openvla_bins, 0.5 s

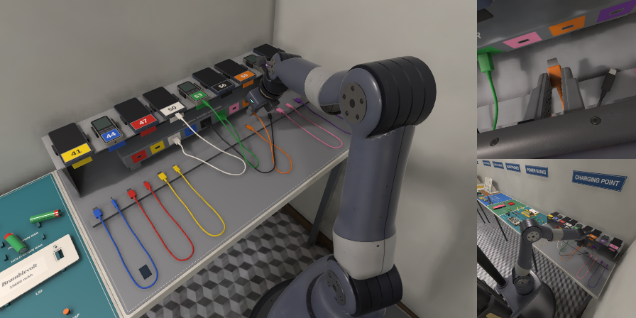R 46 -154 885, -31 30 90, 77 -47 43, 15. Base. Camera 597, -2 -68 -73

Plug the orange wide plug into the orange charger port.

130 108 147 128 128 128 0 128 128 128
